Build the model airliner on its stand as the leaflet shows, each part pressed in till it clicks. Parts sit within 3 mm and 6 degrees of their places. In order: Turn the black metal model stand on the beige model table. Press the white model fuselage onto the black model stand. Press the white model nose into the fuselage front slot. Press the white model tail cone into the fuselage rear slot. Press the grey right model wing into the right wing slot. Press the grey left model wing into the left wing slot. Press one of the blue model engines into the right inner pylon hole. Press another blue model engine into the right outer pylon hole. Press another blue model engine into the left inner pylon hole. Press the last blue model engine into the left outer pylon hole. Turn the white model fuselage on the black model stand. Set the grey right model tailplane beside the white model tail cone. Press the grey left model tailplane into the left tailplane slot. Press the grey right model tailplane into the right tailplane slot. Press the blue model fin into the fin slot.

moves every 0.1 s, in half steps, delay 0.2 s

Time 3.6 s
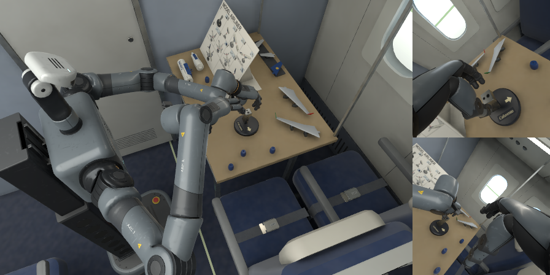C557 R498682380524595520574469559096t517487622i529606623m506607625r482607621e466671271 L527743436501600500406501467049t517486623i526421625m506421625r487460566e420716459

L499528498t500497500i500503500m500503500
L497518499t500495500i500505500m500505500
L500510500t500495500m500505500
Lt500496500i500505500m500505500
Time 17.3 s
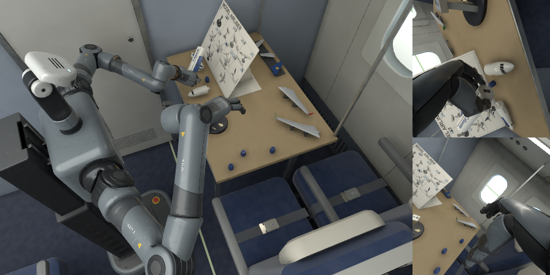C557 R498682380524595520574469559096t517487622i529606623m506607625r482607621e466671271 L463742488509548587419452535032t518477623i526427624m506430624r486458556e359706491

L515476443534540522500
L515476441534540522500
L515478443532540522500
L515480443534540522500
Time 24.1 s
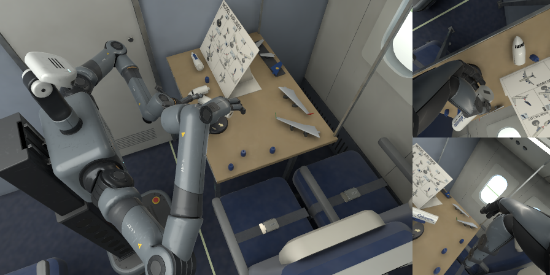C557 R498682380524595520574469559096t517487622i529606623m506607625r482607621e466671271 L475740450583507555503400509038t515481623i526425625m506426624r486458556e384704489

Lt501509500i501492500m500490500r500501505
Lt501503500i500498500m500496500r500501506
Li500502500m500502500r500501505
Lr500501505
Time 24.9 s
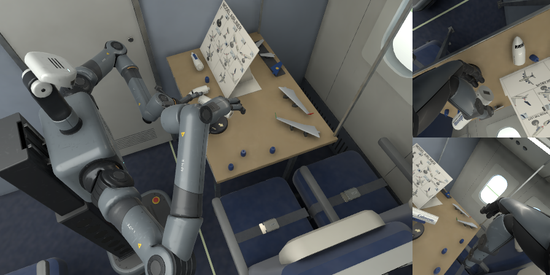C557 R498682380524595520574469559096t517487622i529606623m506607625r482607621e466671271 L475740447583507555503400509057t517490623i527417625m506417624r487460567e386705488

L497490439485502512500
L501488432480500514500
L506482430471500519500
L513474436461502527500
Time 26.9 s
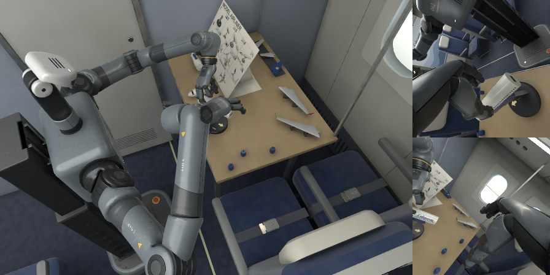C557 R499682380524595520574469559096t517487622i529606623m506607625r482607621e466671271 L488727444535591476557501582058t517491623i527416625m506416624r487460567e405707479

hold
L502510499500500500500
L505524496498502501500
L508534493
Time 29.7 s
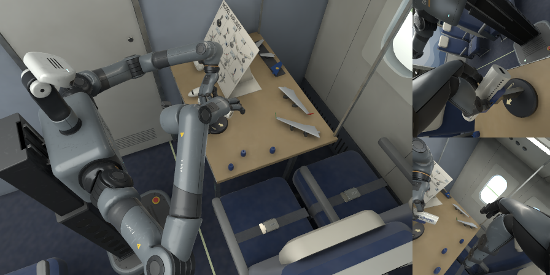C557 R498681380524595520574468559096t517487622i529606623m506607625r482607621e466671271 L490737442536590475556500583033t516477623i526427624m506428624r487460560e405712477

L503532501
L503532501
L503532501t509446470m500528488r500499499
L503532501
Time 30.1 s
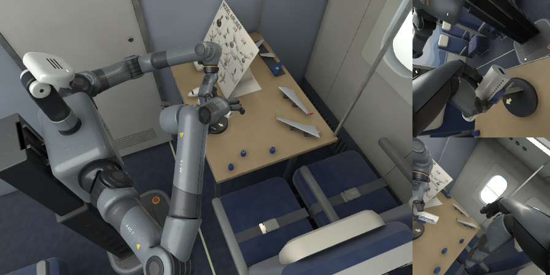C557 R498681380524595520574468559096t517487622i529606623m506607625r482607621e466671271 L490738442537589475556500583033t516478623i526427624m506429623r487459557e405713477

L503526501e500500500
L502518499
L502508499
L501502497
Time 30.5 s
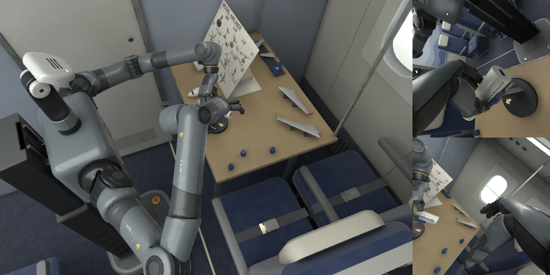C557 R498681380524595520574469559096t517487622i529606623m506607625r482607621e466671271 L490738443537590475556500583033t514479623i526428624m506430623r487458556e405712477

L499496498
L499494496
hold
hold
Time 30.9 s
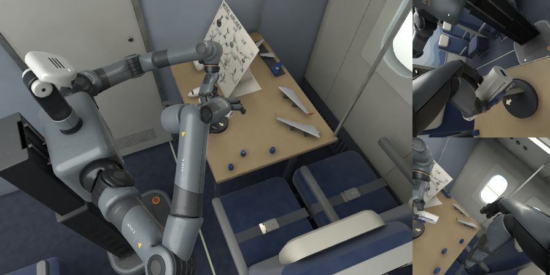C557 R499682380524595520574469559096t517487622i529606623m506607625r482607621e466671271 L490737443535590475556501583033t515479623i526429624m506430624r487458556e405711477

hold
hold
hold
hold
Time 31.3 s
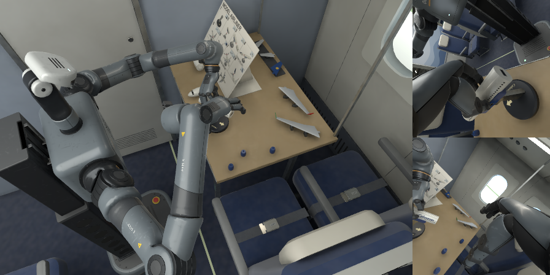C557 R499682380524595520574469559096t517487622i529606623m506607625r482607621e466671271 L490737443535590475556501583033t515479623i526429624m506430624r487458556e405711477

hold
hold
hold
hold
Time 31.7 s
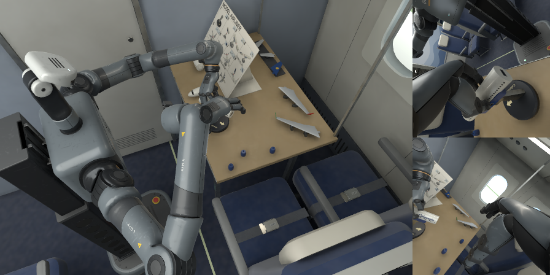C557 R499682380524595520574469559096t517487622i529606623m506607625r482607621e466671271 L490737443536590475556500583033t515479623i526429624m506430624r487458556e405711477

hold
hold
Lt509446471i498527490m500526487r500499500
Lt503471492i499513497m500513496
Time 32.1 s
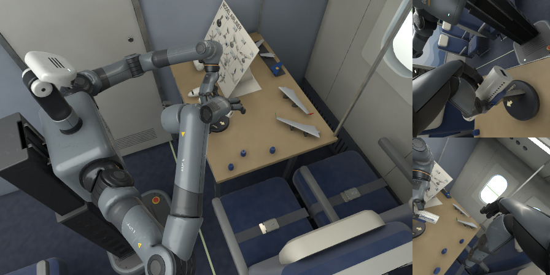C557 R499682380524595520574469559096t517487622i529606623m506607625r482607621e466671271 L490736443536590476556500583033t515479623i526429624m506430624r487458556e405711477

Lt501500500i500500501m500501500r500501500
Lt501501500i500499500m500499500r500501500
Lt501501500i500498500m500498500
Lt500499499i500497499m500497500
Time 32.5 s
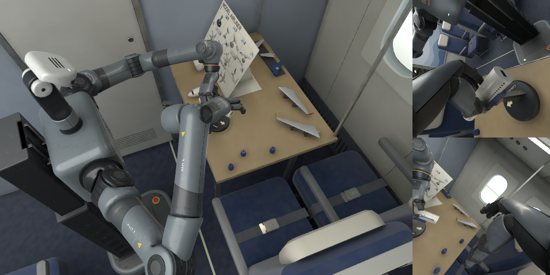C557 R499682380524595520574469559096t517487622i529606623m506607625r482607621e466671271 L490736443536590476556500583037t515484624i526429625m506430624r487458556e405711477

Lt500498499i500496500m500496500
Lt501503499i501491500m500491500r500501504
Lt502505500i501487501m500488501r500502506
Lt502502500i501491500m500491500r500501508
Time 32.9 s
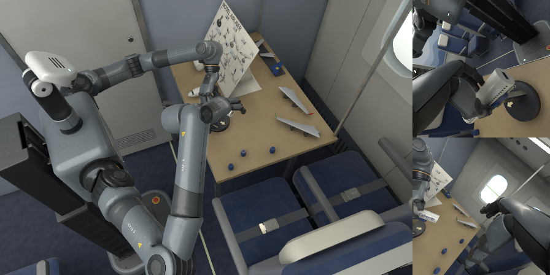C557 R499682380524595520574469559096t517487622i529606623m506607625r482607621e466671271 L490737443536590476556500583048t515490623i526425624m506425624r487458557e405711477

Lt502499500i500497500m500496500
Lt502497500r500500504
Lt502496500
R492510507503498503500 L496488501t501495501r500500502
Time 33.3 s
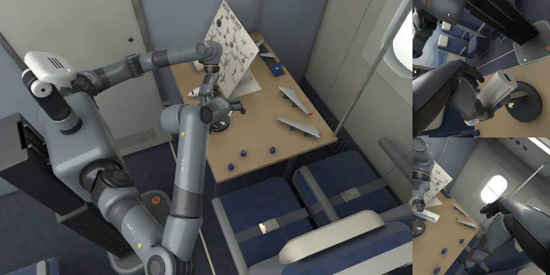C557 R498682380524595520574469559096t517487622i529606623m506607625r482607621e466671271 L490737442536590475556500583061t517494623i527416625m506417624r487460565e405711477

R478524521508494505500 L493472505t501494501
R464544535517486513500 L491458505
R454560544527478522500e496544489 L491452505t500498500
R448568551534472528500e497564486 L484448504503504501500t499501500
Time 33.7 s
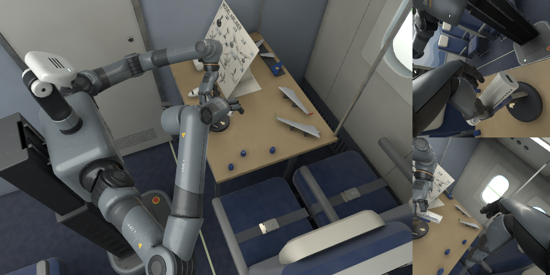C557 R494687385518594527573468561096t517487622i529606623m506607625r482607621e466674270 L489732443536590476557500582055t518488624i527417625m506417624r487460567e405709478

R448570555536470529500 L471448502506512500500e489460521
R449568553536472527500 L447462494510518498500e469458533
R452564550535474526500 L419478487512522498500e448466538
R458552543527482520500 L401498481512524498500e435480537
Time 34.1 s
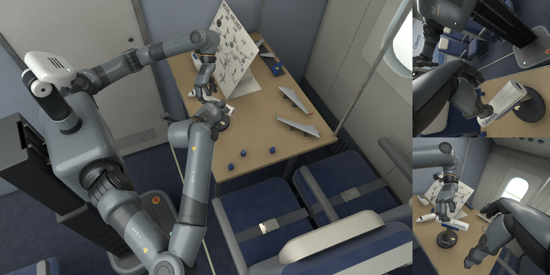C557 R483702397491586551566467568096t517487622i529606623m506607625r482607621e466690269 L483721443535591477563496578056t517489624i527417625m506417624r487460567e402702482

R469536531515490512500 L400516477510522498500e433492531
R481522518 L404532476508518499500e431502525
R494510507503498501500 L408544476504512499500e428514518
L420554478e426516514
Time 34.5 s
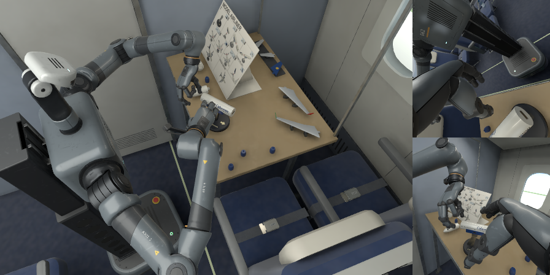C557 R475710404478577560563464569096t517487622i529606623m506607625r482607621e467702272 L464723439533592480573489568056t517489624i527417625m506417624r487460567e387700489

L436560481500502500500e437518508
L457558488e458516503
L479548495
L493530498
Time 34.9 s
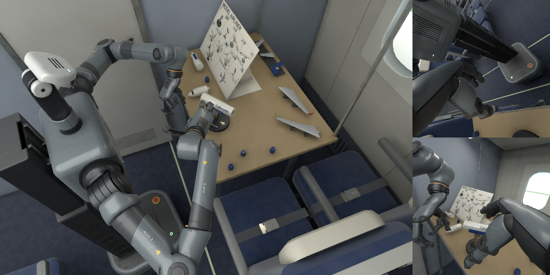C557 R475710404477576560562464569096t517487622i529606623m506607625r482607621e467703272 L448735435534592480575487565056t517489624i527417625m506417624r487460567e374703491

L497512499
hold
hold
hold
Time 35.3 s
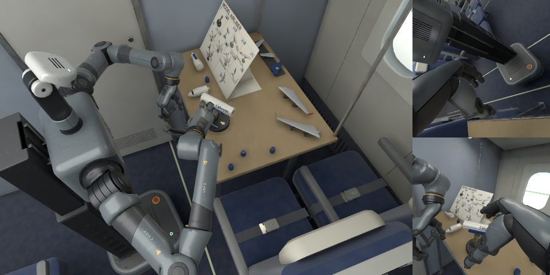C557 R475710404477577560563464569096t517487622i529606623m506607625r482607621e467703272 L447740434533592480575487565056t517489624i527417625m506417624r487460567e372704491

R501496502 L502496499
R501488502e503486501 L502488499e502488499
R500474500e500472500 L500474500e502474499
R497462499e500462500 L498462501e500464500
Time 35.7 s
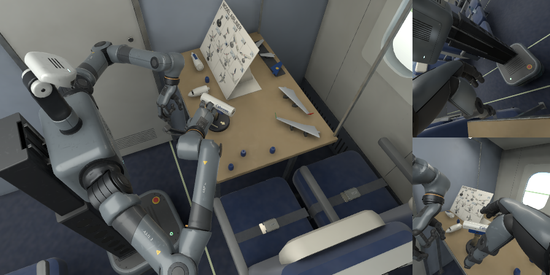C557 R475709404477577560563464569096t517487622i529606623m506607625r482607621e467702272 L447739434533592480575487565056t517489624i527417625m506417624r487460567e373704491

R497454499e503460501 L497454499e502460499
R500452500e503460501 L500454500e502460499
R502458499e501460502 L500458500e502460499
R500464500e500462500 L500464500e502462499
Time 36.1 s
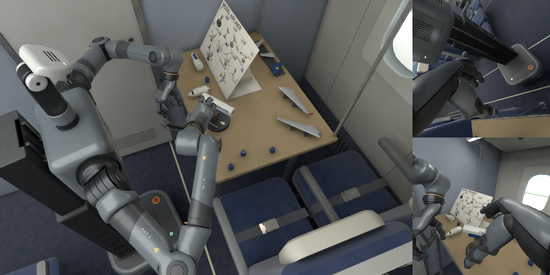C557 R475700404478577560563464569096t517487622i529606623m506607625r482607621e467693272 L447729434533592480575487565056t517489624i527417625m506417624r487460567e373695491

R500468500e500464500 L500466500e502464499
R500466500e500466500 L500466500e502466499
R500464500e500466500 L500464500e502466499
R500464500e500466500 L500464500e502466499
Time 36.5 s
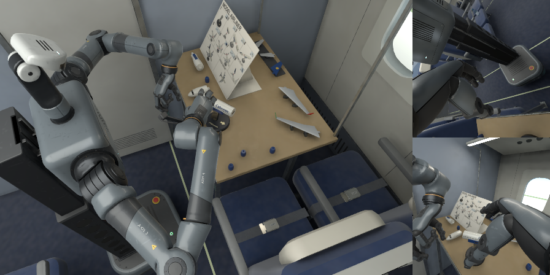C557 R475693404478577560563464569096t517487622i529606623m506607625r482607621e467685272 L447723434533592480575487565056t517489624i527417625m506417624r487460567e373687491

R500466500e500466500 L500466500e500464500
R500466500e500466500 L500466500e500464500
R500466500e500464500 L500466500e500466500
R500468500e500466500 L500468500e500468500
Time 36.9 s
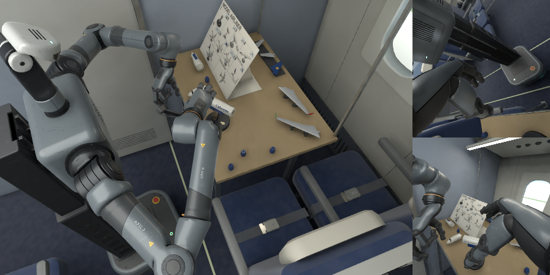C557 R475684404478577560563464569096t517487622i529606623m506607625r482607621e467678272 L447714434533592480575487565056t517489624i527417625m506417624r487460567e373680491

R500470500e500468500 L500470500e500468500
R500468500e500468500 L500468500e500468500
R500468500e500468500 L500466500e500468500
R497468499e500468500 L500468500e500468500
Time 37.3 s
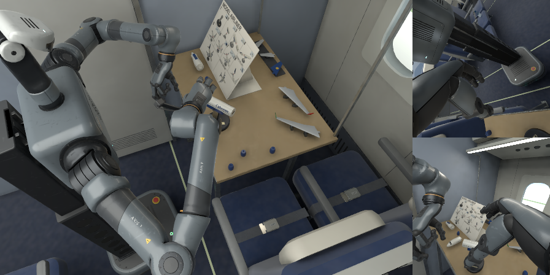C557 R475677404478577560563464569096t517487622i529606623m506607625r482607621e467670272 L447707434533592480575487565056t517489624i527417625m506417624r487460567e373673491

R497470499e498470501 L500472500e500470500
R500472500e498470501 L500472500e499470498
R500478500e497472499 L498478501e497470499
R500490500e497484499 Le499482498
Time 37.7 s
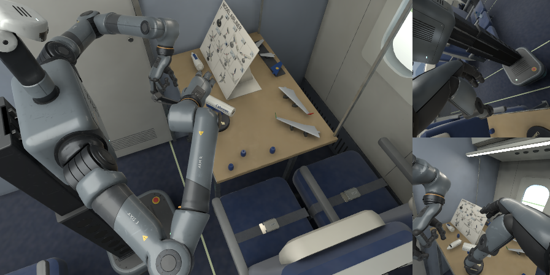C557 R475671404478577560563464569096t517487622i529606623m506607625r482607621e467664272 L447701434533592480575487565056t517489624i527417625m506417624r487460567e373666491

L499498498
hold
hold
hold
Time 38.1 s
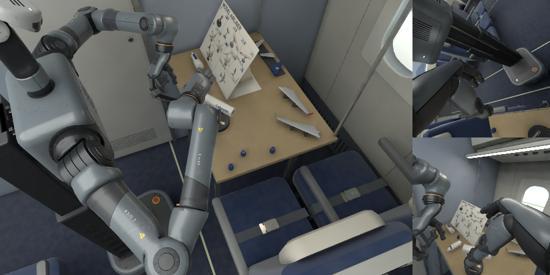C557 R475670404478577560563464569096t517487622i529606623m506607625r482607621e467662272 L447700434533592480575487565056t517489624i527417625m506417624r487460567e373664491

hold
B500500507
B501500519
L499500503 B501500536
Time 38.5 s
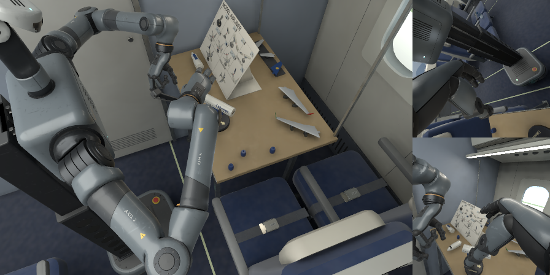C557 R475670405477576560562464570096t517487622i529606623m506607625r482607621e467662272 L446699435533592480574487566056t517489624i527417625m506417624r487460567e372664491

R499500504 B502500550
L498500505 B502500561
R496498506 B502500568
B502500573
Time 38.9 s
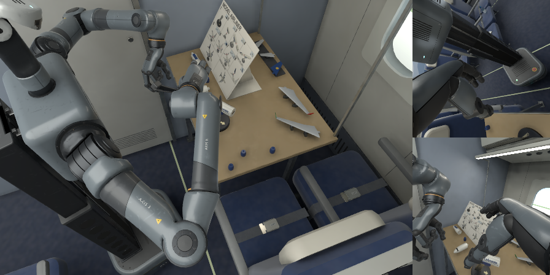C557 R469670418469576557552464577096t517487622i529606623m506607625r482607621e479662286 L437699444535592485565487574056t517489624i527417625m506417624r487460567e356664490

L497498499 B503500574
B503500572
B503500567
B502500560
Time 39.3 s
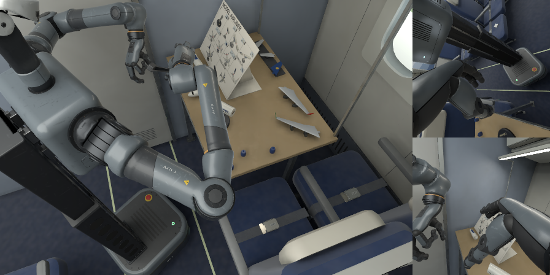C557 R455669438458577549535464587096t517487622i529606623m506607625r482607621e494662312 L418699457538592493548487587056t517489624i527417625m506417624r487460567e329664484

B502500548
R501500497 B501500535
B501500520
L503500497 B502500506
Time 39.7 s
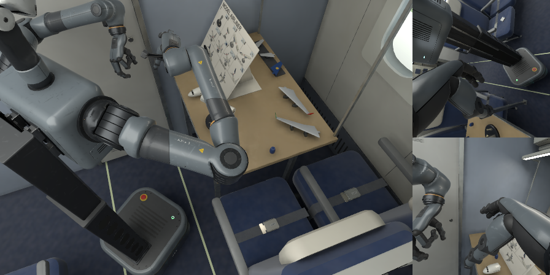C557 R443670451451577542521464591096t517487622i529606623m506607625r482607621e501662331 L404699463539592498534487593056t517489624i527417625m506417624r487460567e312664476

R505498496 L505500496 B512500500
R504500499 B526500499
B540500502
B550500503
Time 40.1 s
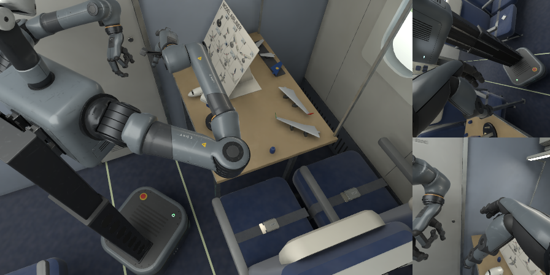C557 R446669455451576542520463591096t517487622i529606623m506607625r482607621e504662336 L406699467539592500533486593056t517489624i527417625m506417624r487460567e313664480

B555500505
B555500505
B551500505
B541500503
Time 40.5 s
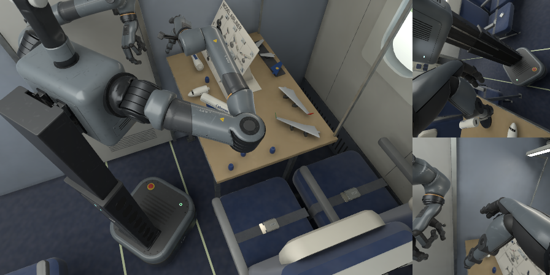C557 R457670476450577541519464591096t517487622i529606623m506607625r482607621e516662357 L418700488539592499532488594056t517489624i527417625m506417624r487460567e324664498

L495496493500500500500 B527500502
B512500501
hold
hold
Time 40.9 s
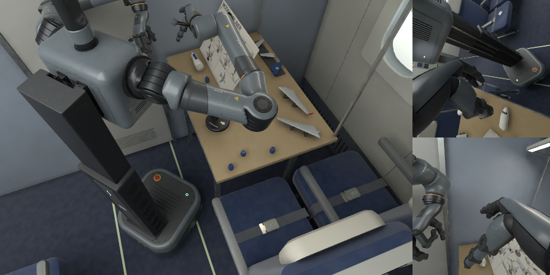C557 R464670488450577540519464592096t517487622i529606623m506607625r482607621e523662369 L424700499538592499532488594056t517489624i527417625m506417624r487460567e330664509

hold
hold
hold
L504502505
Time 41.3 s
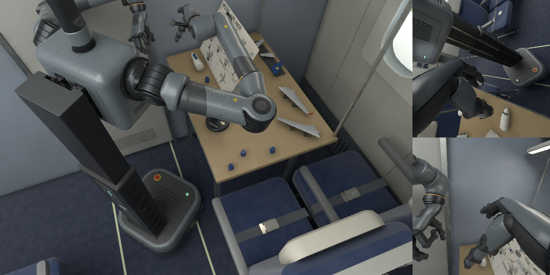C557 R462669486450577541518464591096t517487622i529606623m506607625r482607621e523662368 L422699497539592499531487594056t517489624i527417625m506417624r487460567e330664509

L500500500
hold
R499498496
R500500500
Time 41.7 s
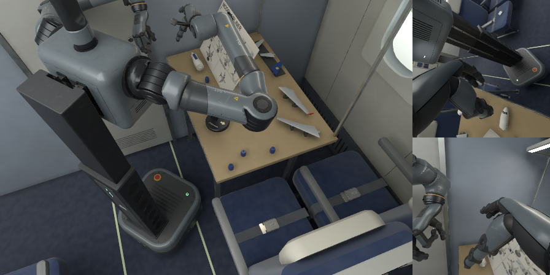C557 R463669486450577540519464591096t517487622i529606623m506607625r482607621e523662368 L423699498539592499532488594056t517489624i527417625m506417624r487460567e330664509

Rr500499500
Rr502482501
Rr504452490
Rr505437462
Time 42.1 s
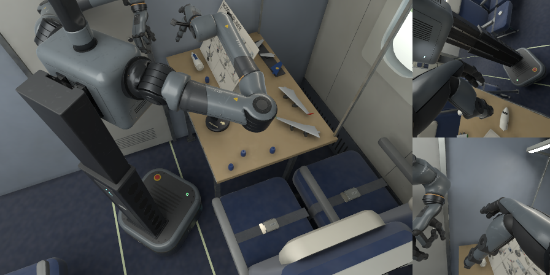C557 R463670487450577540519464591096t517487622i529606623m506607625r483597622e523662368 L423699498539592499532488594056t517489624i527417625m506417624r487460567e330664509

Rr503454450
hold
Rr500497479
Rr500500492
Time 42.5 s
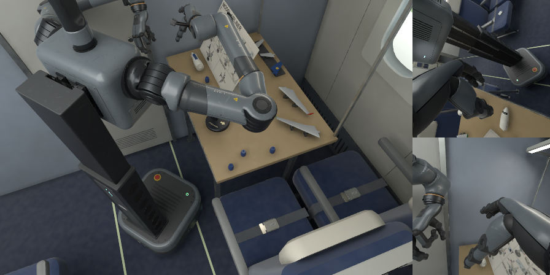C557 R463670486450577541519464591096t517487622i529606623m506607625r487541573e523662368 L423699498539592499532488594056t517489624i527417625m506417624r487460567e330664509

R500502500499500498500t500502501i500498501m500498500r500500495
R499514504494498489500t500507502i499493501m500492500
R498530513485496478500t500511502i499489501m500488500
R496556525479492465500t500510501i499488500m500488500
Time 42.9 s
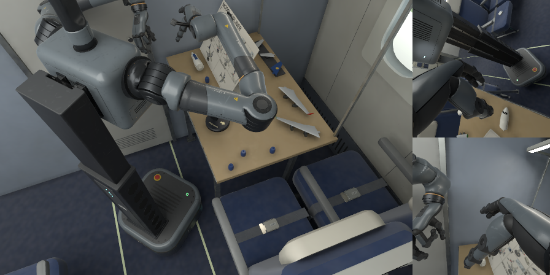C557 R463671487452579539517465592096t517489623i529603624m506605625r487541567e523661370 L423699498539592499532488594056t517489624i527417625m506417624r487460567e330664509

R495580532477488455500t500512500i499489500m500488500
R491596529478484453500t500510500i499489500m500488500
R487602522482482451500t500510500i499494500m500495500
R484604514486480450500t500505500i500496500m500495500
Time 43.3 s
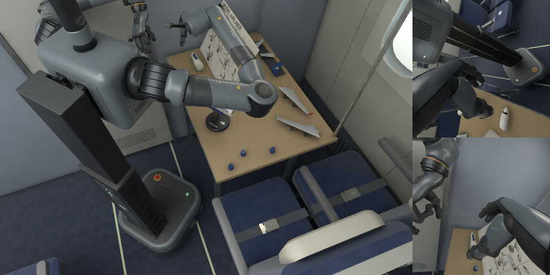C557 R462688492476595522500477597069t517503624i527588625m506589625r487541567e525663386 L423699498538592499532488594056t517489624i527417625m506417624r487460567e330664509

R484604508488478451500m500498500
R485606501489478453500t500514499i499492500m500492499r500500498
R490608497492478456500t499500500i500499500m500499500r500499500e481534541
R495606491494480462500t500499500e484534525
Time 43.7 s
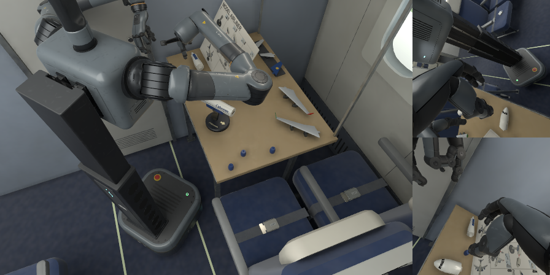C557 R460711494509599511479491597056t517510624i527583625m506584624r487541567e523668400 L423699498538592499532488594056t517489624i527417625m506417624r487460567e330664509

R502606487495484470500r500500501e490514521
R511606483498490482500e495510504
R518602480
R525596480
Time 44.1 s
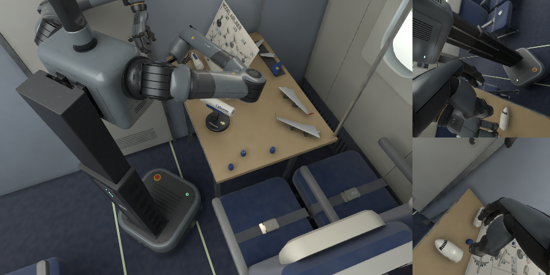C557 R462737491531595510466501594057t517510624i527584625m506584625r487540567e520673404 L423699498539592499532488594056t517489624i527417625m506417624r487460567e330664509

R529586485
R524568491
R515548494
R506524498
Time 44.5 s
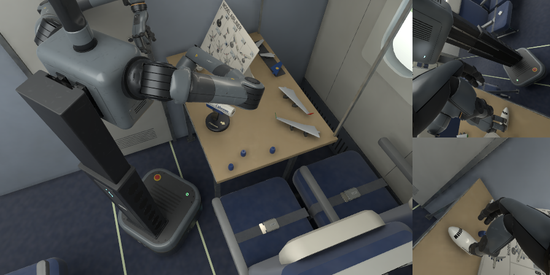C557 R467752489530595510467501594058t517510624i527584625m506584625r487540567e519678399 L423699498539592499532488594056t517489624i527417625m506417624r487460567e330664509

hold
R500500500
hold
R503502501
R508514504502500499500
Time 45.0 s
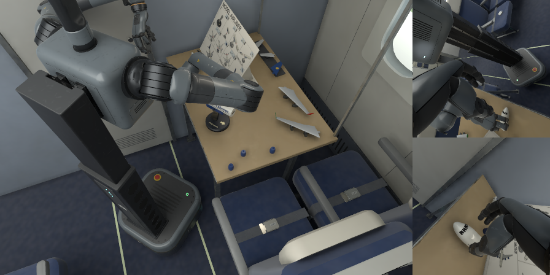C557 R468756488530595510466501594058t517510624i527584625m506584625r487540567e519679399 L423699498539592499532488594056t517489624i527417625m506417624r487460567e330664509

R514530503502502499500
R517536505502502499500
R515534505502502499500
R510530503
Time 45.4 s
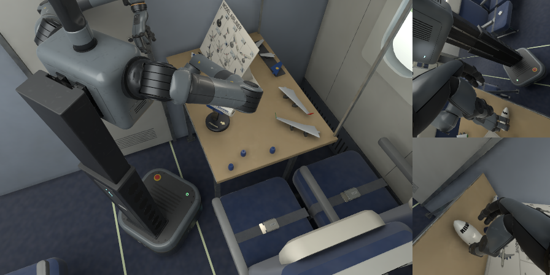C557 R471761489531594511467500595058t517510624i527584625m506584625r487540567e518680399 L423699498539592499532488594056t517489624i527417625m506417624r487460567e330664509

R504526501t500503500i500498500m500498500
R502516499t500505500i500495500m500495500
R500508500t500505500
Rt500504500i500495500m500495500
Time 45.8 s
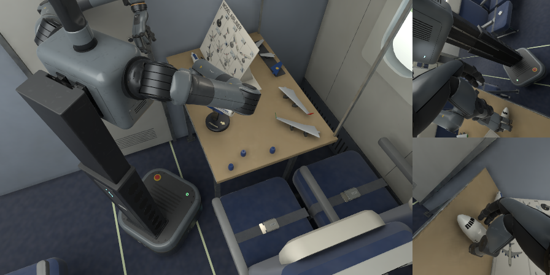C557 R472766490531594511468500595056t517511624i527583625m506583625r487540567e517683399 L423699498539592499532488594056t517489624i527417625m506417624r487460567e330664509

Rt500504500i500495500m500495500
Rt500504500i500495500m500495500
Rt500504500i500495500m500495500
Rt500504500i500495500m500495500
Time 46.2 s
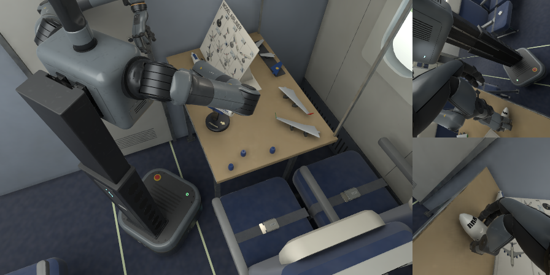C557 R472767490531594511468500595044t517516624i526576625m506577625r487540567e516683399 L423699498539592499532488594056t517489624i527417625m506417624r487460567e330664509

Rt500504500i500495500m500495500
Rt500501500i500499500m500499500
Rt501521495i499491498m500491497r500500499
R502492499t504542484i498480494m500481492r500500497
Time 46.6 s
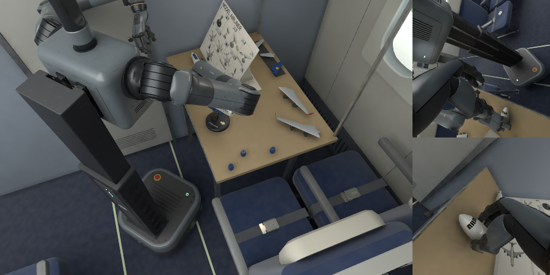C557 R472767490531594511468500595038t517518624i526572625m506572625r487540567e516683399 L423699498539592499532488594056t517489624i527417625m506417624r487460567e330664509

R502484499t507556470i498471489m500473487
R500470500t508554471i498471489m500472487r500500497
R500462500t509554471i497468488m500470486r500500497
R500460500r500500497
